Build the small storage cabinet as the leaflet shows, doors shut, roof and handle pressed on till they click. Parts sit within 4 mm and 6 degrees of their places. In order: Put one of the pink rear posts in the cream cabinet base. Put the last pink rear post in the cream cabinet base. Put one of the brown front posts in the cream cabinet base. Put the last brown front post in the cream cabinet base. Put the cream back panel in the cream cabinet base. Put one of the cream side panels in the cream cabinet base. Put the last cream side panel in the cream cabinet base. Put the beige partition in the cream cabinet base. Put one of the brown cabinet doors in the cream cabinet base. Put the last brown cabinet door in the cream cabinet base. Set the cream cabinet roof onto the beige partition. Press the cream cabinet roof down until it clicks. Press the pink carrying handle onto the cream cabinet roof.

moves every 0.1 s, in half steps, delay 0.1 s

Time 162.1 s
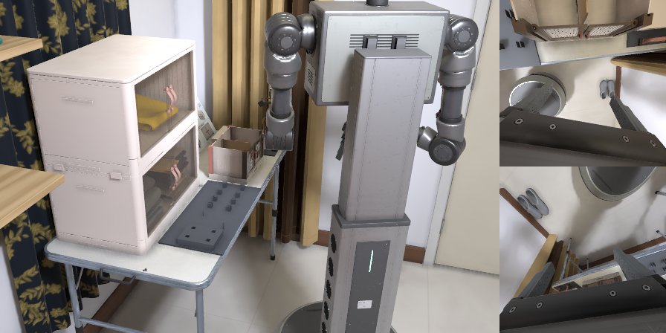C526 R596703696479595525442509419110e668671638 L535705735502599516558486580107e528668650

hold
hold
hold
B504500501
B511500504
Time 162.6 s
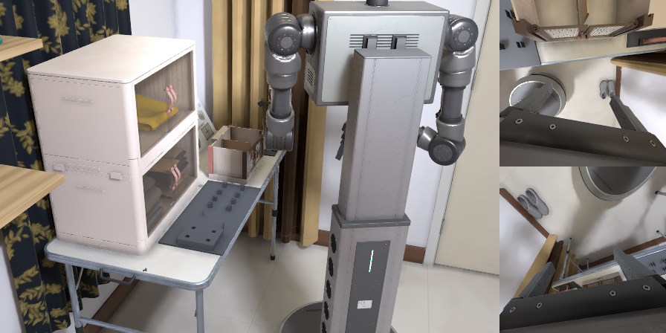C526 R596703696479595525442509419110e668671639 L535705735502599516558486580107e528668650

B519500508
B527500511
B535500514
B542501518
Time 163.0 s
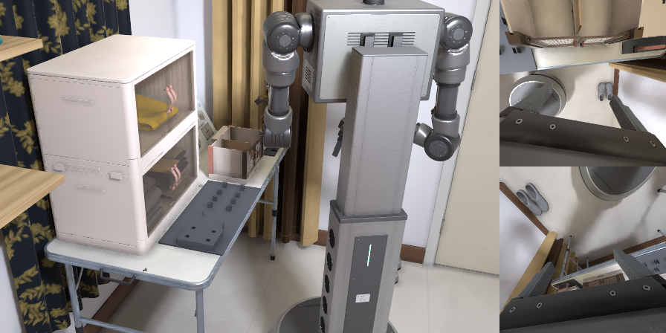C526 R593703705479594525444509418110e667671647 L531705742501599516556486581107e527668656

B549501521
B554501521
L498502502 B559501522
B563502526
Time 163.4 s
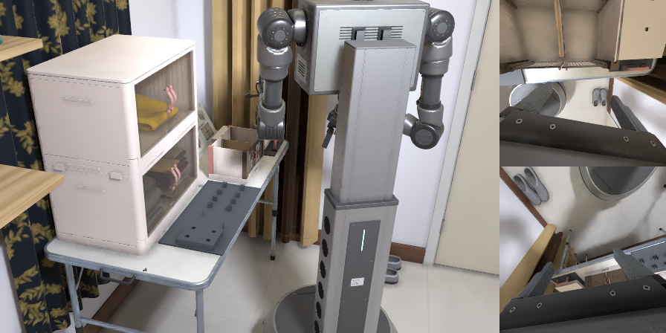C526 R584703726477594524449509414110e662671672 L520705760500599516551486585107e522668673

B567502527
B569502526
B572502527
R498500500 L498500500 B571502528
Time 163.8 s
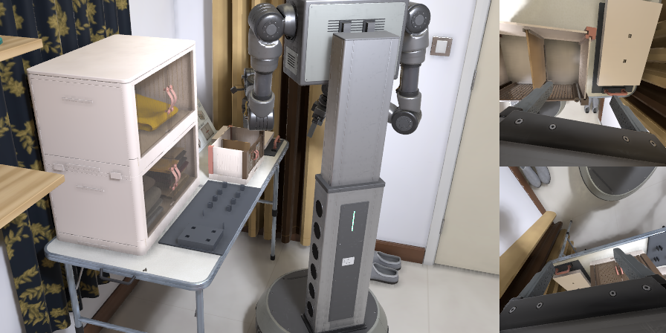C526 R571703754475595521456509410110e653671706 L504705782499599516544486589107e513668695

B572502528
B568502527
B567502527
B564502525
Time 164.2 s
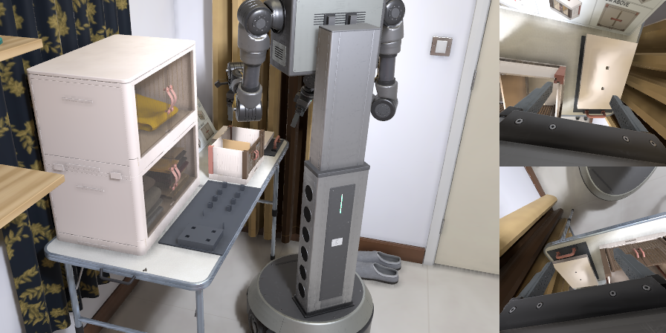C526 R554703782474595519464509407110e640671741 L485705804498599516536486592107e502668718

B559501522
B554501520
B547501519
B541501517
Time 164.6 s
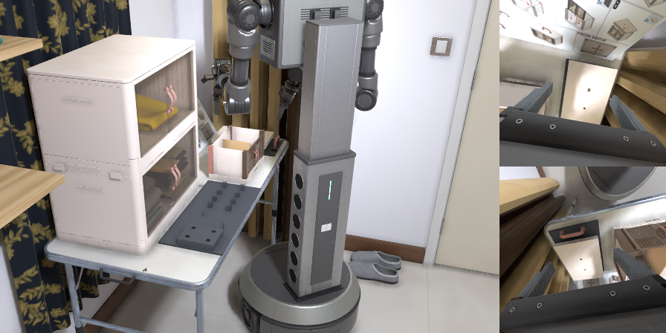C526 R539703804473595517471509405110e628671769 L469705822497599515530486594107e491668737

L504498497 B534501513
B527500510
B519500506
L502496498 B511500504
